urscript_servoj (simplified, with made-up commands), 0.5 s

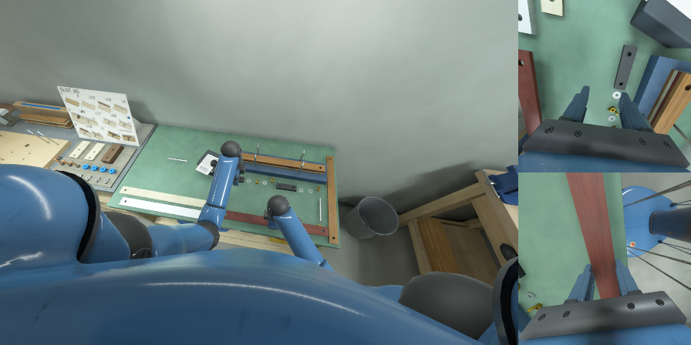R joints -41 -8 111 0 -103 -49, 308 -18 56, 0 0 -100, -100 -1 0, 39. L joints -4 8 101 0 -110 -86, 480 188 105, 0 1 -100, 100 -1 0, 54. Torso joints 804. Base. Camera 95 11 854, 50 9 -86, 17 -99 0
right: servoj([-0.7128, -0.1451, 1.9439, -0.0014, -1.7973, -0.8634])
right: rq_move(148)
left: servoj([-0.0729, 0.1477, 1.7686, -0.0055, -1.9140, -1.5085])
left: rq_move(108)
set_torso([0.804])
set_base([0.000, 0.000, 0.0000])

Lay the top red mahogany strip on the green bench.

right: servoj([-0.7462, -0.1895, 1.9016, 0.0032, -1.7096, -0.8301])
right: rq_move(175)
left: servoj([-0.3152, 0.4109, 1.4227, 0.0024, -1.8284, -1.2724])
set_base([0.000, 0.000, 0.0001])
